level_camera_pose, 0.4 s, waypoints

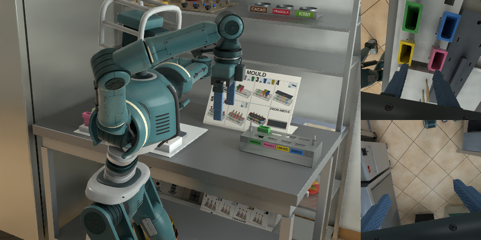R 120 438 1213, 0 100 0, 33 0 94, 110. L -197 785 2130, 1 100 -1, 49 0 87, 44. Base. Camera 930, 1 36 93, 100 -2 0
R530610553500600500533500594110 L451696782501600499549500587044 B500500500

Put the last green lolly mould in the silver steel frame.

L429700785500600500549500587044
